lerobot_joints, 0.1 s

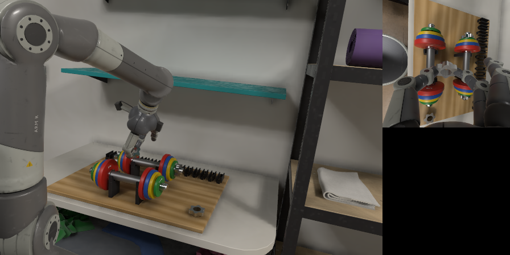R joints -23 -6 -33 115 6 72 -48, 510 24 196, 26 39 -88, 95 6 31, 33, tips 0 -30 175, 30 94 176, 0 27 178, -30 100 175. Torso joints 602. Base. Camera -299 -486 522, 91 34 -24, 37 -92 9
{"j1.pos": -22.7, "j2.pos": -6.2, "j3.pos": -32.9, "j4.pos": 115.0, "j5.pos": 5.7, "j6.pos": 71.7, "j7.pos": -48.0, "grip.pos": 22, "thumb_x.pos": 0.0, "thumb_y.pos": -29.7, "thumb_z.pos": 175.3, "index_x.pos": 30.3, "index_y.pos": 94.3, "index_z.pos": 175.9, "middle_x.pos": 0.0, "middle_y.pos": 26.5, "middle_z.pos": 177.7, "ring_x.pos": -30.3, "ring_y.pos": 99.5, "ring_z.pos": 174.8, "t1.pos": 602.4, "forward.pos": 0.0, "left.pos": 0.0, "turn_left.pos": 0.0}

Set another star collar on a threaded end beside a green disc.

{"j1.pos": -18.4, "j2.pos": -1.4, "j3.pos": -41.4, "j4.pos": 113.9, "j5.pos": 13.9, "j6.pos": 80.2, "j7.pos": -70.7, "grip.pos": 12, "thumb_x.pos": 0.0, "thumb_y.pos": -0.3, "thumb_z.pos": 163.3, "index_x.pos": 30.3, "index_y.pos": 94.4, "index_z.pos": 175.8, "middle_x.pos": 0.0, "middle_y.pos": -19.3, "middle_z.pos": 154.7, "ring_x.pos": -30.3, "ring_y.pos": 99.3, "ring_z.pos": 175.0, "t1.pos": 602.4, "forward.pos": 0.0, "left.pos": 0.0, "turn_left.pos": 0.0}
